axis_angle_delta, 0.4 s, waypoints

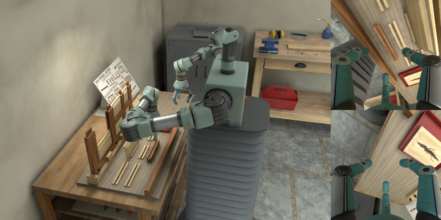R 325 -352 976, 0 0 -100, 100 1 0, 72, tips 0 -44 147, 38 22 146, -38 22 147. L 389 43 987, 0 0 -100, 100 0 0, 85, tips 0 50 146, 44 -25 146, -44 -25 146. Base. Camera -71 1362 2012, 24 -81 -53, -96 -27 -3

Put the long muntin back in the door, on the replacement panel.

right position: 0.0 0.1 0.0; rotation: -0.92 0.37 0.12 0.1; gripper: 7.1; thumb: 0.0 0.0 0.1; index: 0.0 0.0 0.0; middle: 0.0 -0.1 0.0
left position: 0.0 -0.4 -9.2; rotation: -0.96 -0.23 -0.18 0.2; gripper: 8.4; thumb: 0.0 0.0 0.0; index: 0.0 0.0 0.0; middle: 0.0 0.0 0.0
base: 0.0 0.0 0.0
